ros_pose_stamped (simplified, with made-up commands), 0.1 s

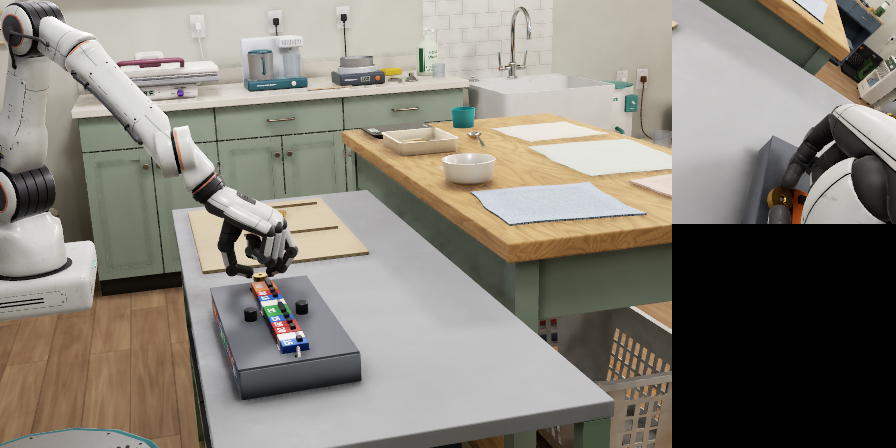R 520 -344 65, 0 0 -100, 98 -19 0, 11, tips 25 43 155, 25 87 156, 9 64 89, -14 61 79, -31 60 72. Base. Camera 340 -1883 605, 20 94 -27, 97 -23 -5
pose: {position: {x: 0.5198, y: -0.3442, z: 0.0654}, orientation: {x: -0.773, y: -0.635, z: 0.002, w: 0.001}}
gripper: {position: 0.0110}
thumb: {thumb_x: 0.0247, thumb_y: 0.0435, thumb_z: 0.1547}
index: {index_x: 0.0254, index_y: 0.0875, index_z: 0.1563}
middle: {middle_x: 0.0090, middle_y: 0.0641, middle_z: 0.0887}
ring: {ring_x: -0.0140, ring_y: 0.0610, ring_z: 0.0794}
little: {little_x: -0.0313, little_y: 0.0598, little_z: 0.0719}
base: {forward: 0.0000, left: 0.0000, turn_left: 0.000}

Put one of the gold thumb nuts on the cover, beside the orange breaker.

pose: {position: {x: 0.5201, y: -0.3437, z: 0.0791}, orientation: {x: -0.722, y: -0.692, z: 0.002, w: 0.001}}
gripper: {position: 0.0210}
thumb: {thumb_x: 0.0242, thumb_y: 0.0375, thumb_z: 0.1544}
index: {index_x: 0.0248, index_y: 0.0940, index_z: 0.1559}
middle: {middle_x: 0.0091, middle_y: 0.0615, middle_z: 0.0967}
ring: {ring_x: -0.0140, ring_y: 0.0590, ring_z: 0.0844}
little: {little_x: -0.0308, little_y: 0.0578, little_z: 0.0759}
